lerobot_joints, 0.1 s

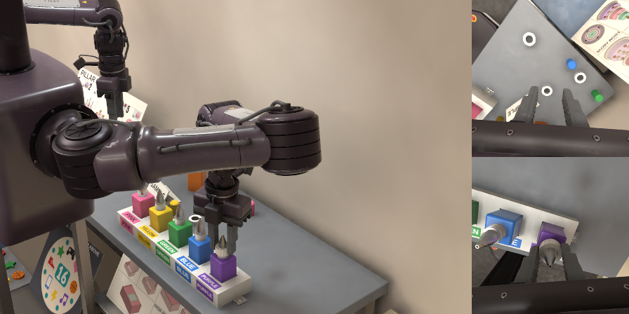R joints 100 43 -111 122 -74 -2 145, 381 -151 112, 0 0 -100, 37 -93 0, 30. L joints 125 66 -131 95 -81 12 62, 467 420 187, 0 0 -100, 79 61 0, 34. Torso joints 805. Base. Camera -328 -1072 920, 56 69 -46, 78 -63 0
{"right_j1.pos": 99.6, "right_j2.pos": 42.8, "right_j3.pos": -111.3, "right_j4.pos": 121.5, "right_j5.pos": -73.7, "right_j6.pos": -1.9, "right_j7.pos": 145.3, "right_grip.pos": 27, "left_j1.pos": 124.7, "left_j2.pos": 66.4, "left_j3.pos": -130.7, "left_j4.pos": 94.7, "left_j5.pos": -80.5, "left_j6.pos": 12.4, "left_j7.pos": 62.0, "left_grip.pos": 31, "t1.pos": 805.3, "forward.pos": 0.0, "left.pos": 0.0, "turn_left.pos": 0.0}

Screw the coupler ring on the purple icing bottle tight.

{"right_j1.pos": 98.6, "right_j2.pos": 43.0, "right_j3.pos": -110.0, "right_j4.pos": 121.4, "right_j5.pos": -74.7, "right_j6.pos": -2.1, "right_j7.pos": 162.7, "right_grip.pos": 38, "left_j1.pos": 125.0, "left_j2.pos": 66.4, "left_j3.pos": -130.6, "left_j4.pos": 94.7, "left_j5.pos": -80.9, "left_j6.pos": 12.6, "left_j7.pos": 62.0, "left_grip.pos": 31, "t1.pos": 803.2, "forward.pos": -0.1, "left.pos": 0.2, "turn_left.pos": 0.0}
